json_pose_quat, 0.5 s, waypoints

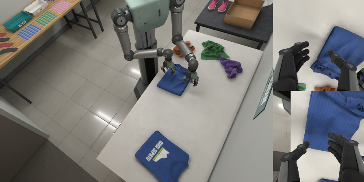R 340 46 936, 4 1 -100, 57 82 3, 52, tips 0 -35 145, 23 34 147, 0 34 147, -23 34 146. L 527 165 934, 5 -1 -100, -56 -83 -2, 52, tips 0 36 145, 23 -35 147, 0 -34 146, -23 -34 147. Base. Camera 1257 -408 2266, -54 7 -84, 34 93 -14
{"right": {"position": [0.340, 0.046, 0.936], "rotation": [0.018, 0.297, 0.955, 0.009], "gripper": 0.052, "thumb": [0.000, -0.035, 0.145], "index": [0.023, 0.034, 0.147], "middle": [0.000, 0.034, 0.147], "ring": [-0.023, 0.034, 0.146]}, "left": {"position": [0.527, 0.165, 0.934], "rotation": [0.004, -0.956, 0.291, -0.022], "gripper": 0.052, "thumb": [0.000, 0.036, 0.145], "index": [0.023, -0.035, 0.147], "middle": [0.000, -0.034, 0.146], "ring": [-0.023, -0.034, 0.147]}, "base": [0.000, 0.000, 0.000]}

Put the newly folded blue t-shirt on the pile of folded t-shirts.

{"right": {"position": [0.342, 0.011, 0.927], "rotation": [-0.001, 0.549, 0.836, 0.001], "thumb": [0.000, -0.036, 0.145], "ring": [-0.023, 0.034, 0.147]}, "left": {"position": [0.534, 0.145, 0.925], "rotation": [0.000, -0.839, 0.544, -0.001]}}
